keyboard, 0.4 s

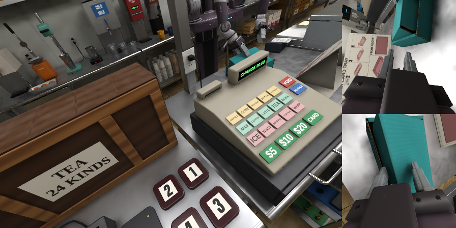R 396 464 972, 51 82 -27, 32 -47 -82, 56. L 559 439 1100, -27 38 -88, -17 88 44, 26. Base. Camera 579, -15 66 73, 97 22 0

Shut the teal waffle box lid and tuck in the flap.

R> a13 f7 w15 k3 q3 l1 z29
